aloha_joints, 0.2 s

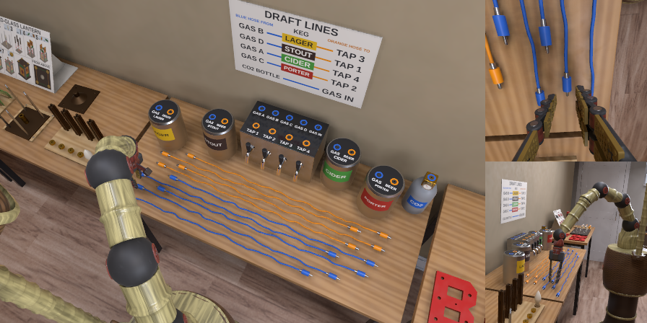R joints -43 37 28 76 15 31 -56, 510 500 846, 1 19 -98, -100 6 0, 31. Torso joints 249. Base. Camera -8 -294 2242, 46 26 -85, 41 -91 -6
[-0.753, 0.642, 0.486, 1.331, 0.254, 0.548, -0.970, 0.24, 0.249, 0.000, 0.000, 0.000]

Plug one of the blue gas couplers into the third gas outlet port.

[-0.739, 0.650, 0.518, 1.345, 0.282, 0.493, -1.013, 0.24, 0.249, 0.000, 0.000, 0.000]
